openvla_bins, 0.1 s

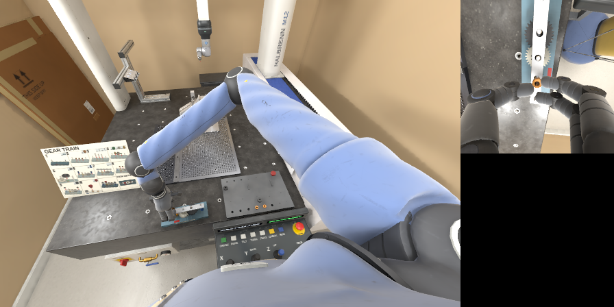R -291 279 800, 0 65 76, 22 74 -64, 6, tips 0 -17 159, 15 15 161, -15 7 159. Base. Camera 873, 0 -66 -75

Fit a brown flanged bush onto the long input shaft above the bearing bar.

128 129 129 128 129 129 0 128 128 128 128 128 128 128 128 128 128 128 128
